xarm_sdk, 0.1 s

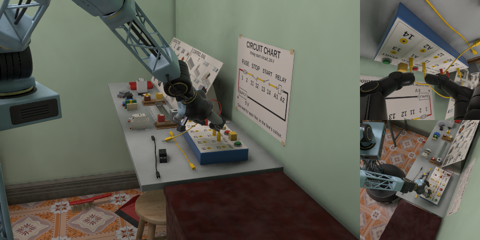R 600 -333 112, 66 20 -73, -22 97 7, 19, tips 0 -23 157, 30 125 156, 0 20 160, -30 125 156. Camera -226 -1225 565, 58 74 -34, 79 -62 0
arm.set_servo_cartesian([599.5, -333.0, 111.8, 174.4, 43.1, -170.9])
arm.set_gripper_position(107)
arm.move_thumb(0.0, -22.6, 157.1)
arm.move_index(30.3, 125.0, 156.3)
arm.move_middle(0.0, 19.9, 159.7)
arm.move_ring(-30.3, 125.1, 156.4)

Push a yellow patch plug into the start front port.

arm.set_servo_cartesian([595.1, -315.5, 110.8, 173.0, 35.7, -175.3])
arm.move_thumb(0.0, -22.8, 157.3)
arm.move_index(30.3, 124.8, 156.5)
arm.move_middle(0.0, 20.1, 159.6)
arm.move_ring(-30.3, 125.0, 156.5)
